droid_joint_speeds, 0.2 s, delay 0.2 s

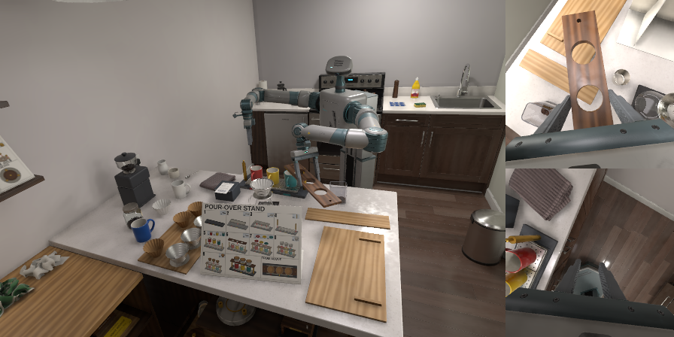R joints 99 45 -93 103 -83 92 86, 602 -247 200, 0 0 -100, -46 -89 0, 44. L joints 95 59 -89 113 80 -108 -43, 556 425 193, 3 34 -94, 100 -9 0, 87. Torso joints 788. Base. Camera 1239 1510 923, -30 -84 -45, -92 38 -10

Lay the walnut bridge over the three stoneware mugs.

[0.00, 0.00, 0.00, 0.00, 0.00, 0.00, 0.00, 0.65, 0.30, -0.53, -0.39, -0.11, 0.44, 0.24, 0.77, 0.40, 0.000, 0.000, 0.000, 0.00]
